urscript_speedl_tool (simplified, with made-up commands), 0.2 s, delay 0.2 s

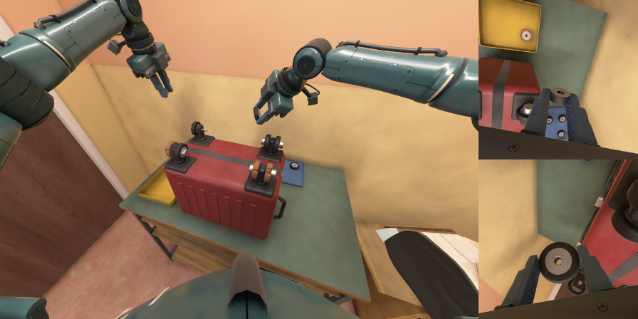R 67 219 484, -40 78 48, 4 54 -84, 48. L -243 172 552, 9 96 27, 33 -28 90, 21. Base. Head 2 41. Camera 591, 0 65 76, 100 0 0

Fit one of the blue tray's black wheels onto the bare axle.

right: speedl(in_tool([-0.210, 0.057, 0.106, -0.03, -0.31, 0.63]), a=5)
right: rq_move(165)
left: speedl(in_tool([0.000, 0.000, 0.000, 0.00, 0.00, 0.00]), a=5)
left: rq_move(255)
set_base([0.000, 0.000, 0.00])
set_head([0.00, 0.00])
